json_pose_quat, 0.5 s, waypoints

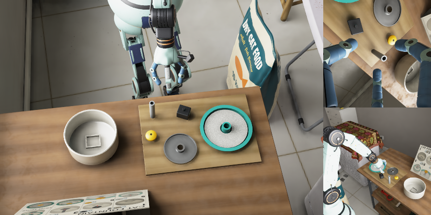R 471 -118 192, 47 -11 -88, 11 -98 18, 69, tips 0 -45 147, 36 21 146, -36 21 146. Base. Camera 1322 -460 1622, -47 17 -87, 37 93 -1
{"arm": {"position": [0.471, -0.118, 0.192], "rotation": [0.077, 0.966, 0.078, 0.235], "gripper": 0.069, "thumb": [0.000, -0.045, 0.147], "index": [0.036, 0.021, 0.146], "middle": [-0.036, 0.021, 0.146]}, "base": [0.000, 0.000, 0.000]}

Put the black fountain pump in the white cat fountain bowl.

{"arm": {"position": [0.497, -0.072, 0.098], "rotation": [0.044, 0.975, 0.165, 0.142], "gripper": 0.067, "thumb": [0.000, -0.041, 0.147], "index": [0.036, 0.021, 0.147], "middle": [-0.036, 0.021, 0.147]}}
